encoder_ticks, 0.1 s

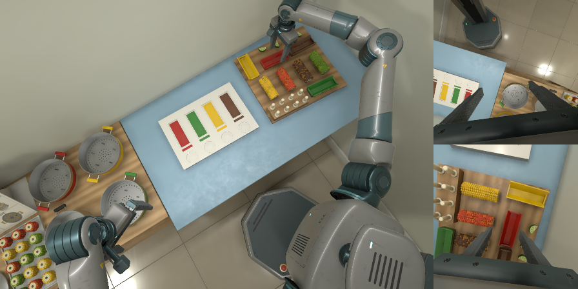R joints 119 69 -123 74 -78 88 -63, 576 -648 112, -1 1 -100, 90 -43 -1, 76. L joints 140 36 -118 85 -52 98 -138, 588 265 386, 0 0 -100, 0 100 0, 128. Torso joints 617. Base. Camera 378 58 1086, 19 -18 -96, -83 -55 -7
3400,2830,648,2890,1158,3045,1335,76,3636,2455,702,3010,1454,3164,472,128,617,0,0,2048

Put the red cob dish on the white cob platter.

3384,2820,642,2839,1161,3030,1343,76,3636,2456,702,3011,1454,3164,472,128,617,0,0,2048
